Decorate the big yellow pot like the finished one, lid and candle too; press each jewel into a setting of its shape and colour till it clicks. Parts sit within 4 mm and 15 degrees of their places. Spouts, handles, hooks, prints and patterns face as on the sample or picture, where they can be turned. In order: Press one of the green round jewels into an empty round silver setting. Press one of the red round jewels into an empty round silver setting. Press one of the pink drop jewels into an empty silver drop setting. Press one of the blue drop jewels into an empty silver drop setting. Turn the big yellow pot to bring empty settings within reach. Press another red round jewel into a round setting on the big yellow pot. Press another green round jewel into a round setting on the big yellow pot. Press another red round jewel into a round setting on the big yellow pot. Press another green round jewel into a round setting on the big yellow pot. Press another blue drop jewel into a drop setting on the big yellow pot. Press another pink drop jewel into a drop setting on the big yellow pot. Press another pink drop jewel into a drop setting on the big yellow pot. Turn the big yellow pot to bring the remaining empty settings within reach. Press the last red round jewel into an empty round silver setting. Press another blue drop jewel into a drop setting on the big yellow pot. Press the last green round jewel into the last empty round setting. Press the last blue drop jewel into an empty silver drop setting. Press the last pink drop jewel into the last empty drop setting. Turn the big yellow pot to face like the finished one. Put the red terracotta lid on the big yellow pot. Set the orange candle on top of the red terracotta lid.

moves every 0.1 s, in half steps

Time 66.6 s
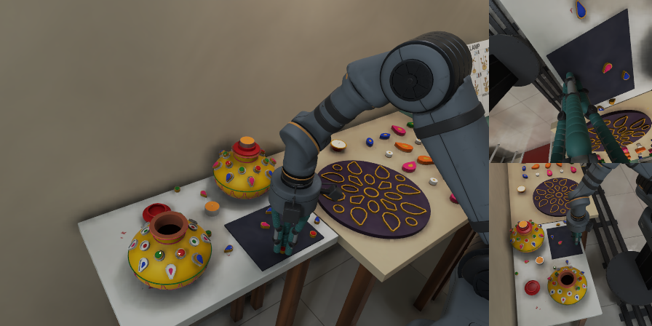C536 R535661392501600500424500565014e564543365

R494490500499502502500
R486472498497504503500
R468456498493510506500
R447450498487520512500
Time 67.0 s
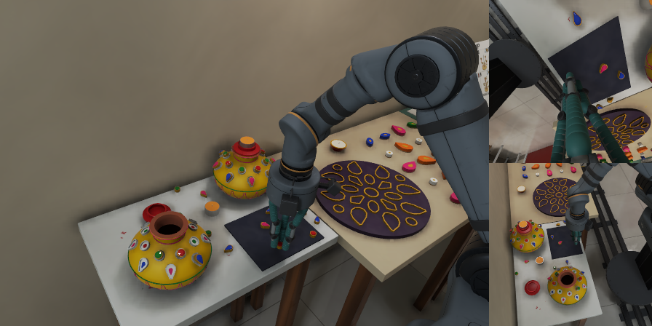C536 R533657392499600499426500567014e565541364

R431448496481526516500e498502510
R424452495480526518500
R422456494482528518500
R422460496482528518500
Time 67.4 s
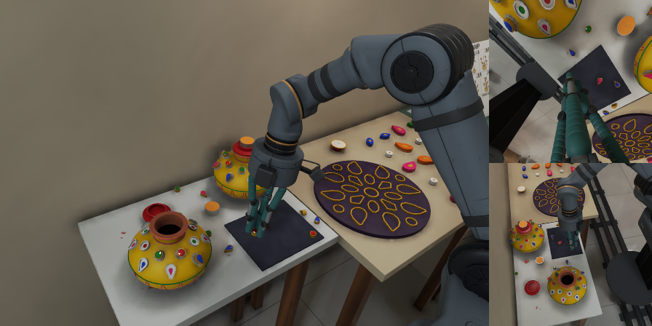C536 R516645391484598486442502581014e563541367

R420462496480528518500
R420462496479528520500
R421466494482526518500
R424472491484524517500
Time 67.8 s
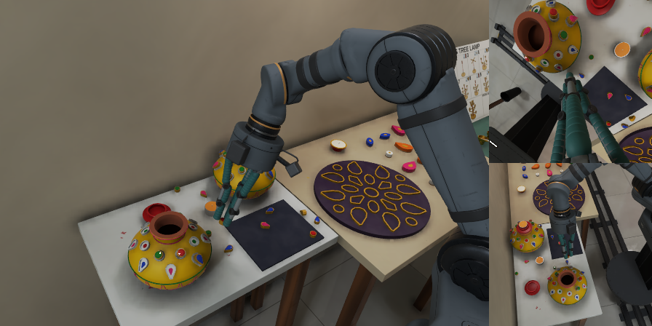C536 R499637390468592477459509591014e560543370

R437486492488520514500
R454502492493512508500
R473510493
hold
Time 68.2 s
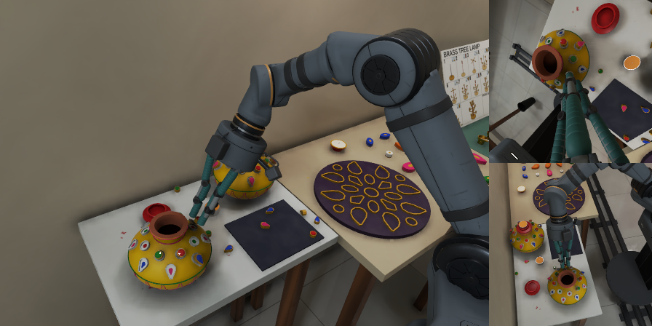C536 R488636388461588474467512594014e556545371

R498500499501500503500
hold
hold
R498504499
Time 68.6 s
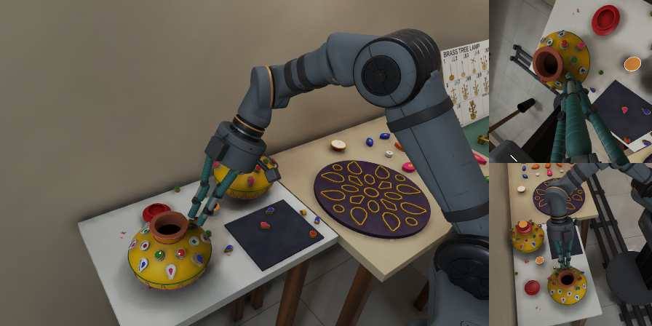C536 R488636388460588475467512594014e556544371

R494506498498500499500
R494508498
R496510498
R495512496
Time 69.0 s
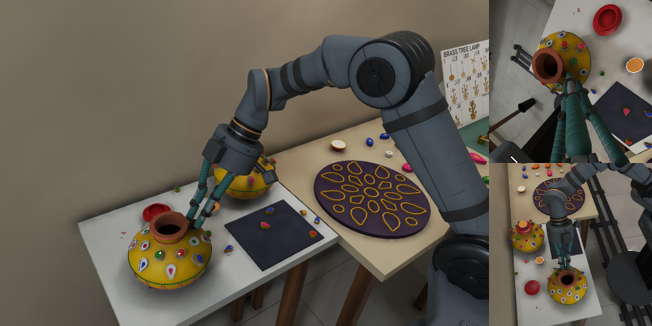C536 R487638388460588474467512594014e555545371

R493514495
R493514495
R491518494
R491520494501500498500
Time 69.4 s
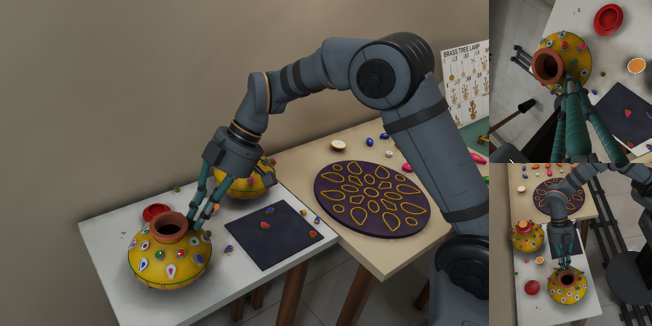C536 R486639387459588474467512594014e554546371

hold
R494514498
R498508499
R498506499
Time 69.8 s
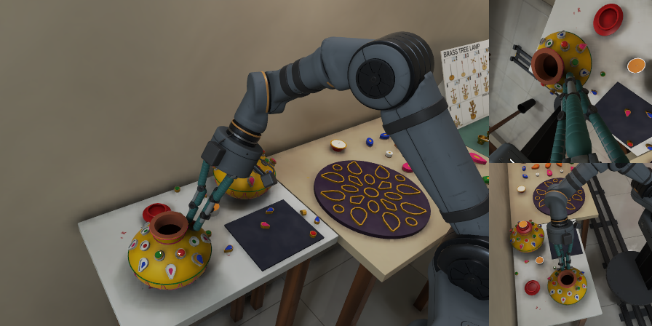C536 R486639387460588474467512594014e554546371

hold
hold
R498504499500500500516
R500502500
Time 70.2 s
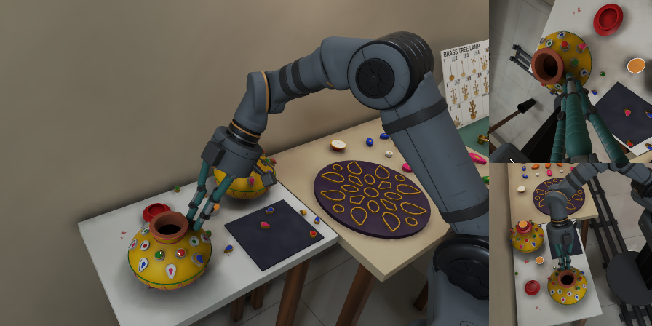C536 R486639387460588475467512594016e554546371

R500500500
R503498503
R514498514502500496500
R524500527505496493500
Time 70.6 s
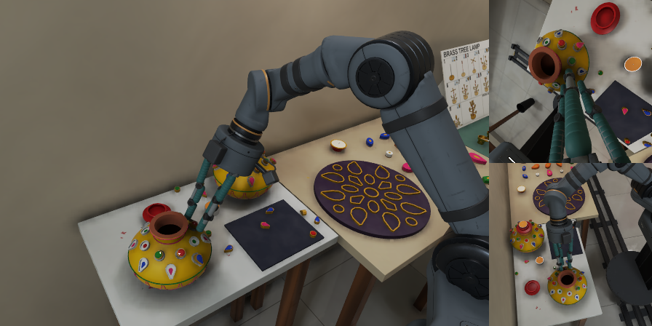C536 R488639388461589475467512594030e555545371

R520508536512490487500
R513518542516484481500
R506526539518482477500
R503532536521482476500
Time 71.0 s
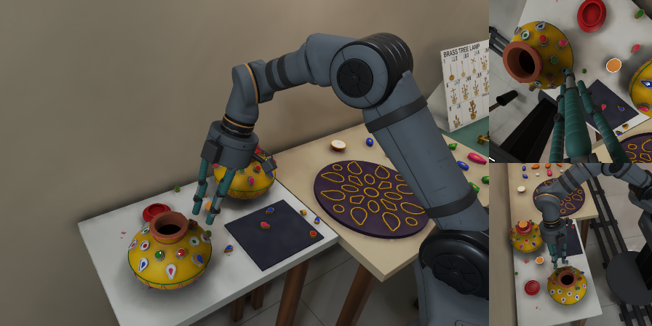C536 R491643398477596482457506590030e549547374

R503538529522482477500
R501542524522482477500
R500546517522484477500
R499548513520484478500
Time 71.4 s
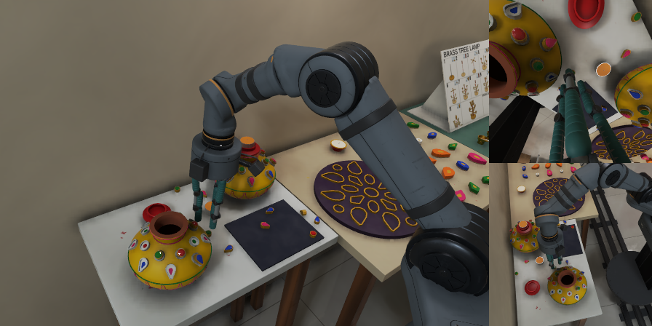C536 R492652402495600496447501585030e539551374

R500542506512490486500
R500534504507496494500e487526499
R501520503e498514499
Re500504500
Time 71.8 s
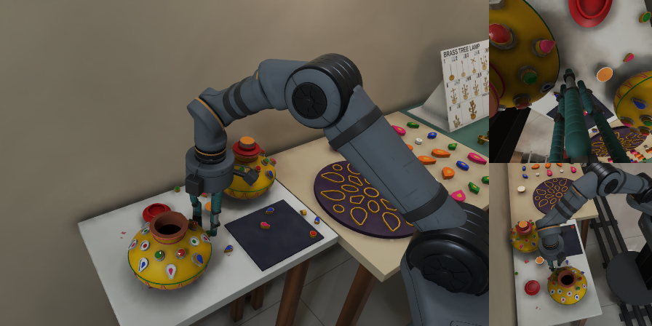C536 R492658403500600500444500583030e534556374

hold
hold
R503512499501498498500
R501522498501496498500
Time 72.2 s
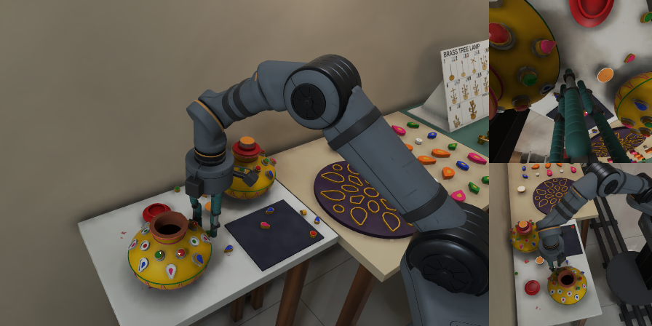C536 R492659403500600500443500582030e534556374

R499524497
R500516500
R500508500
hold
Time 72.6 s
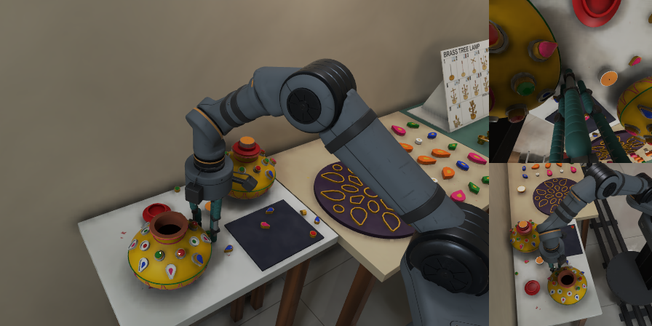C536 R492663403501600500442500582030e533558374

hold
R500500500
R500500500500500500470
hold
R499500502
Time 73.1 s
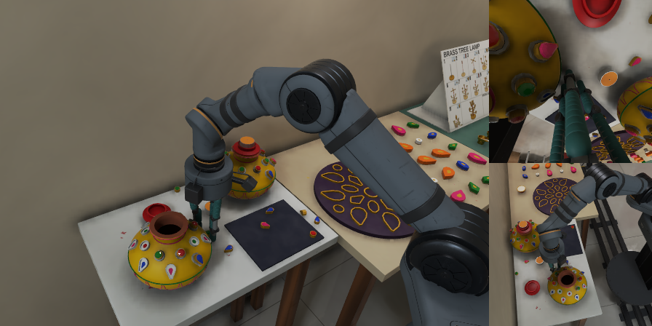C536 R491663403501600500442500582024e533558374

hold
hold
hold
hold
